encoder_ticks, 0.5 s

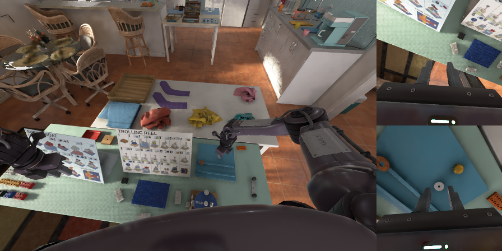R joints 69 35 -122 68 -43 -1 -91, 473 -276 54, 0 0 -100, 62 -79 0, 34. L joints 96 90 -104 109 -82 -3 -69, 369 451 323, 0 0 -100, 4 -100 0, 31. Torso joints 929. Base. Camera 129 -9 853, 60 -9 -79, -15 -99 0
2833,2444,656,2816,1564,2036,1016,34,3137,3069,866,3283,1117,2015,1263,31,929,0,0,2048

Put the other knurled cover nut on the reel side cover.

2786,2403,654,2735,1593,2056,1006,34,3137,3069,866,3283,1117,2015,1263,31,929,0,0,2048
